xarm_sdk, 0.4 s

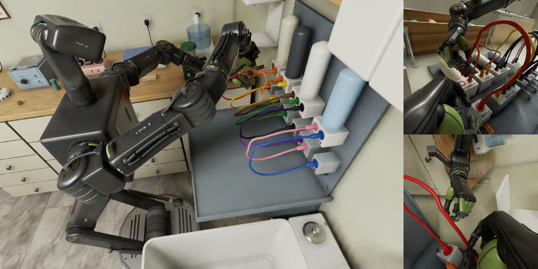R 591 197 224, 62 -13 -78, -1 99 -17, 0, tips 17 36 107, 19 51 108, 7 45 63, -10 44 56, -22 42 51. L 599 257 118, 66 -69 -27, -1 36 -93, 6, tips 18 -31 106, 18 -62 108, 6 -43 74, -10 -40 66, -21 -39 60. Base. Camera 329 -545 676, 2 70 -72, 99 -12 -9
right.set_servo_cartesian([590.6, 197.5, 224.0, -167.6, 37.3, -171.9])
right.set_gripper_position(0)
right.move_thumb(17.2, 35.6, 106.8)
right.move_index(19.3, 50.8, 108.0)
right.move_middle(6.9, 45.4, 62.8)
right.move_ring(-10.0, 43.7, 55.7)
right.move_little(-21.8, 41.6, 50.8)
left.set_servo_cartesian([599.2, 257.1, 117.6, -106.4, 13.6, -140.2])
left.set_gripper_position(57)
left.move_thumb(17.6, -31.4, 106.1)
left.move_index(18.0, -62.5, 107.7)
left.move_middle(5.8, -43.2, 73.6)
left.move_ring(-10.1, -40.1, 65.9)
left.move_little(-21.1, -38.9, 59.7)
base.move(0.0, 0.0, 0.0)

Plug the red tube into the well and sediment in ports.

right.set_servo_cartesian([595.5, 195.8, 222.7, -167.6, 37.7, -172.0])
right.move_thumb(18.2, 45.6, 101.8)
right.move_index(21.3, 40.8, 102.0)
right.move_middle(6.9, 45.4, 61.9)
right.move_ring(-10.2, 43.8, 55.5)
right.move_little(-21.8, 42.6, 49.8)
left.set_servo_cartesian([599.3, 256.7, 117.7, -106.4, 13.6, -140.3])
left.move_thumb(18.2, -30.9, 106.3)
left.move_index(18.0, -62.0, 107.6)
left.move_middle(5.8, -43.4, 73.9)
left.move_ring(-10.1, -40.2, 65.5)
left.move_little(-20.8, -38.8, 59.7)
base.move(-0.1, 0.0, 0.0)
